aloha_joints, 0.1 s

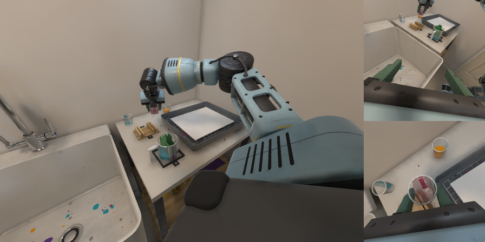R joints -20 128 44 83 -97 67 73, 639 -505 113, 38 -37 -85, -70 -71 0, 49. L joints 76 30 -17 126 -90 86 -11, 448 86 165, 14 -86 -50, -99 -17 1, 110. Torso joints 332. Base. Head -58 32. Camera 186 -76 405, 46 -72 -52, -84 -54 0
[1.331, 0.523, -0.305, 2.191, -1.575, 1.508, -0.196, 1.00, -0.342, 2.232, 0.761, 1.449, -1.690, 1.173, 1.275, 0.44, 0.332, 0.000, 0.000, 0.000, -1.005, 0.552]

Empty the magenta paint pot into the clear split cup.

[1.332, 0.523, -0.304, 2.191, -1.574, 1.508, -0.196, 1.00, -0.470, 2.301, 0.748, 1.248, -1.750, 1.000, 1.222, 0.42, 0.332, 0.000, 0.000, 0.000, -1.003, 0.553]
